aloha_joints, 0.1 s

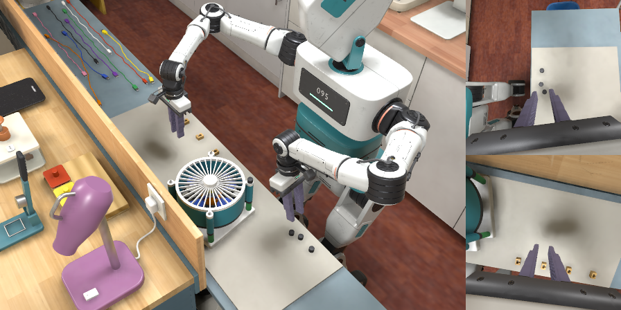R joints 104 66 -107 101 -85 85 -148, 450 -360 117, 0 0 -100, 5 -100 0, 26. L joints 109 29 -110 119 -79 87 4, 349 150 118, -3 24 -97, 99 14 0, 31. Torso joints 343. Base. Camera 1010 739 1272, -41 -56 -72, -81 58 1
[1.902, 0.501, -1.916, 2.080, -1.382, 1.522, 0.075, 0.24, 1.821, 1.144, -1.861, 1.771, -1.484, 1.486, -2.584, 0.20, 0.343, 0.000, 0.000, 0.000]

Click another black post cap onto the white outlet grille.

[1.859, 0.553, -1.996, 2.128, -1.469, 1.461, 0.112, 0.24, 1.820, 1.144, -1.862, 1.772, -1.485, 1.485, -2.583, 0.20, 0.343, 0.000, 0.000, 0.000]
